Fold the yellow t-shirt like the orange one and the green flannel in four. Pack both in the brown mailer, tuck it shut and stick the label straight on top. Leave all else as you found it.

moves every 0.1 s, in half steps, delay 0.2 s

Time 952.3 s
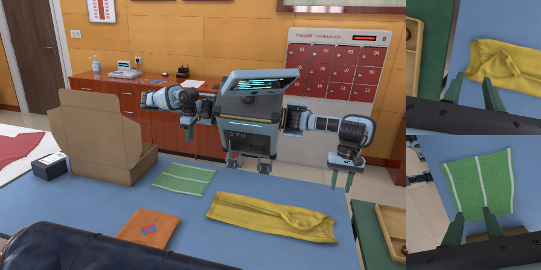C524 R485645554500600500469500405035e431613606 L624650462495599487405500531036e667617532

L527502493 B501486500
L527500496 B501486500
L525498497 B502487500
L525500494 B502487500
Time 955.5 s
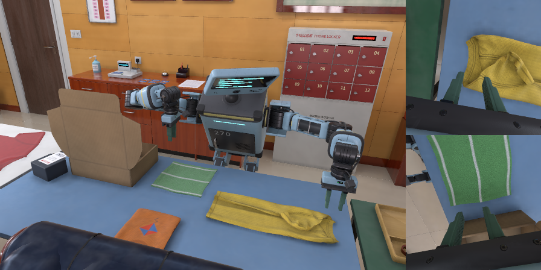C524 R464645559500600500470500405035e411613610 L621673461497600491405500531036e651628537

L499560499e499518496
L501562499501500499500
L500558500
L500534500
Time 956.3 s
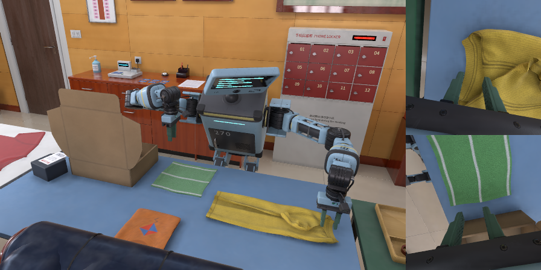C524 R465645559500600500470500405035e411612610 L621691461498600494405500531036e651633537

L496506501501500504500
L494510503501502507500
L496510501
L499508501501500501500
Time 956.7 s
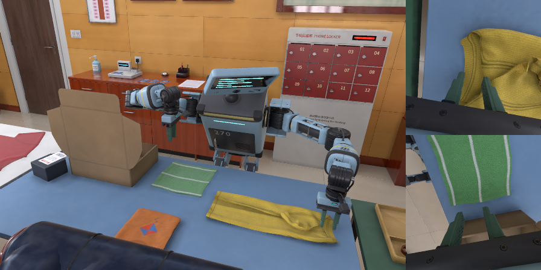C524 R465645559500600500470500405035e411612610 L621692462496600494405498531033e651634537

L499508501
L500508500
L500508500
L500508500500500500490
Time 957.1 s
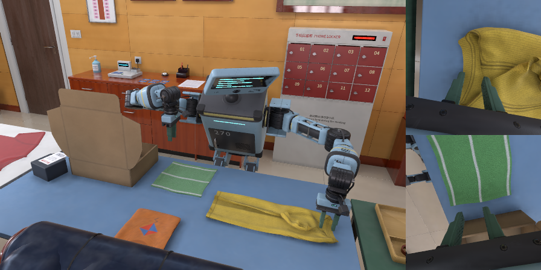C524 R464645559500600499470500405035e411612610 L620693462495600495405497531032e651634537

L500508500500500500490
hold
L503508500500500497504
L503508500500500497497
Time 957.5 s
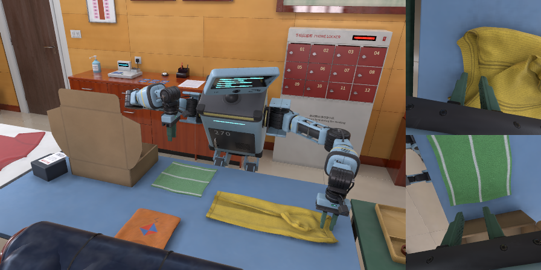C524 R464645559500600499470500405035e411612610 L620693462494600495405496532023e651635537

hold
hold
hold
L503508500500500500491
hold
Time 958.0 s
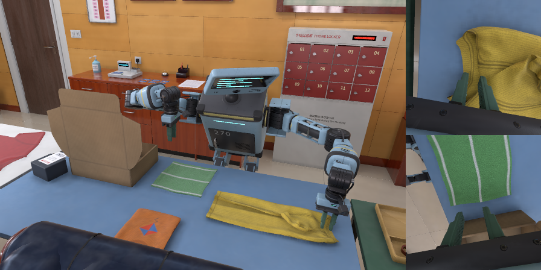C524 R464645559500600499470500405035e411612610 L620693462494600495405496532020e651635537

L504508499500500497503
hold
L504508499500500497494
L503508500500500500493
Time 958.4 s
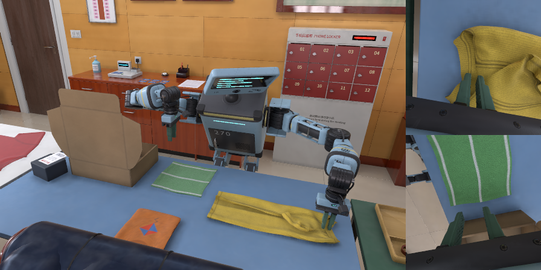C524 R464645559500600499470500405035e411612610 L620693462494600495405496532012e651635537

L503508500500500500493
L503508500500500497495
hold
hold
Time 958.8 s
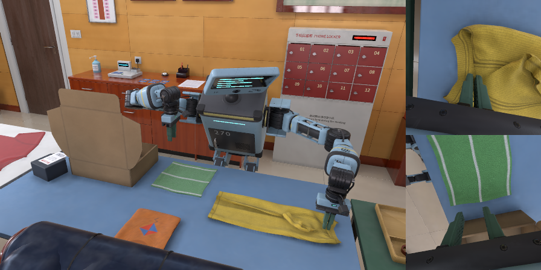C524 R464645559500600499470500405035e411612610 L620693462494600494405496532004e651635537

hold
hold
hold
hold
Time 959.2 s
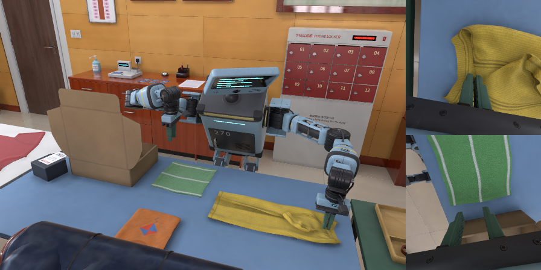C524 R464645559500600499470500405035e411612610 L620693462494600494405496532004e651635537

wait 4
L506496500501498501500
L508484500503498503520
L510482499504500504500
L508486497504502504535
